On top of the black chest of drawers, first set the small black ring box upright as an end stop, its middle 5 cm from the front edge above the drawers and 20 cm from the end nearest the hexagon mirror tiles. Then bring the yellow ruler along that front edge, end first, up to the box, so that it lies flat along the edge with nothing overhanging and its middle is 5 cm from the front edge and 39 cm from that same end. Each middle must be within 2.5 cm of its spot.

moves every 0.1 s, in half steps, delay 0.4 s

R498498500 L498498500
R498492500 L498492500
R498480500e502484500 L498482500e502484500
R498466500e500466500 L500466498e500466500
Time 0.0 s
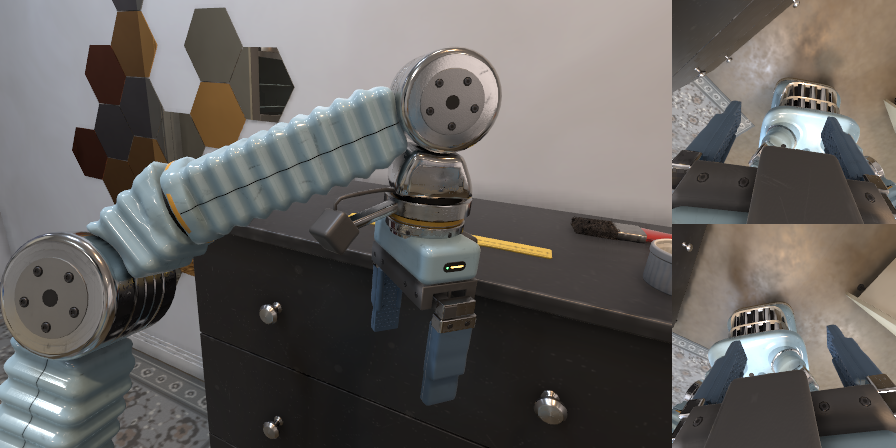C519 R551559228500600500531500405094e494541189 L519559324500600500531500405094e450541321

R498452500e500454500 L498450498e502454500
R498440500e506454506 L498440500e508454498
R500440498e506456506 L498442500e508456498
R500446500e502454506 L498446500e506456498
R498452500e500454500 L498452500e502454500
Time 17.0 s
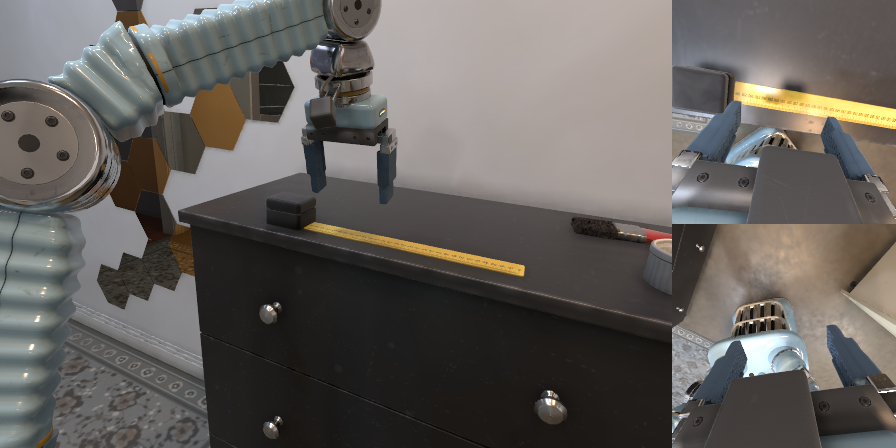C519 R551531228500600500531500405094e494513189 L506532380512597523589500454094e440514328

hold
hold
hold
hold
hold
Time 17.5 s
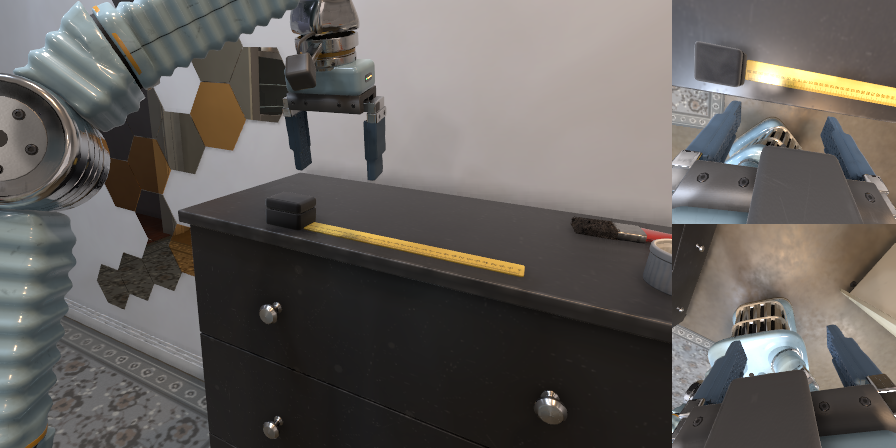C519 R551531228500600500531500405094e494513190 L501524374512597523589500455094e438513326

hold
hold
hold
hold
hold
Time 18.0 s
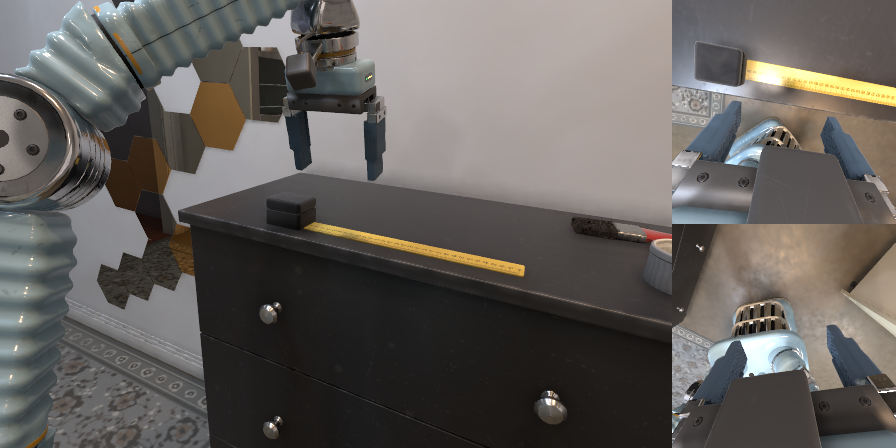C519 R551531228500600500531500405094e494513189 L501525374512597523589500455094e438513327

hold
hold
hold
hold
hold
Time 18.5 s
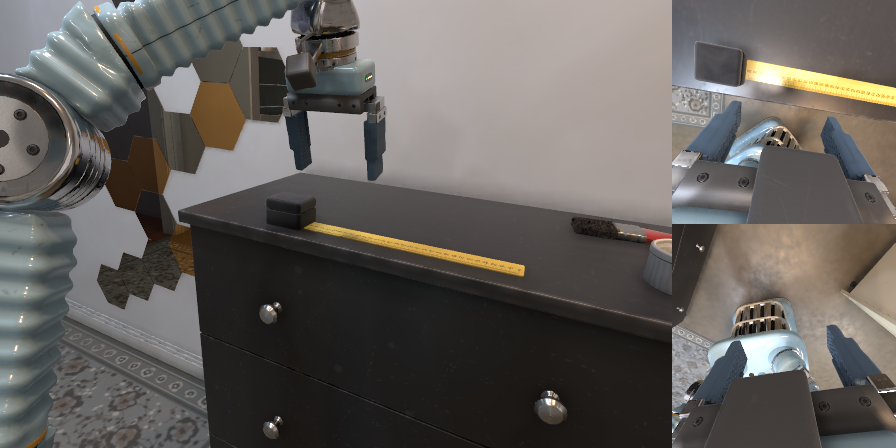C519 R551531228500600500531500405094e494513189 L501525374512597523589500455094e438513327

done
